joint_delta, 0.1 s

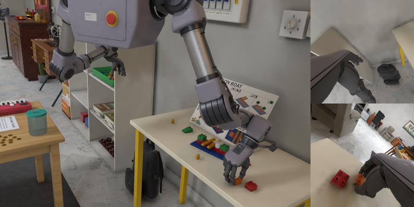R joints -14 29 85 45 -105 -155, 174 -442 18, 0 0 -100, -89 46 0, 29, tips 15 21 124, 22 65 126, 5 65 126, -11 40 66, -27 37 60. L joints 1 25 109 21 -71 9, 487 386 218, 0 0 -100, -100 0 0, 96, tips 15 12 123, 26 -105 124, 5 -106 125, -16 -106 122, -40 -102 103. Torso joints 547. Base. Camera -784 -627 647, 81 47 -34, 52 -85 5

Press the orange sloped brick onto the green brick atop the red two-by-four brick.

R500500500500500500483t502521495i499489496m500492496r500500498l500500498 B500500500
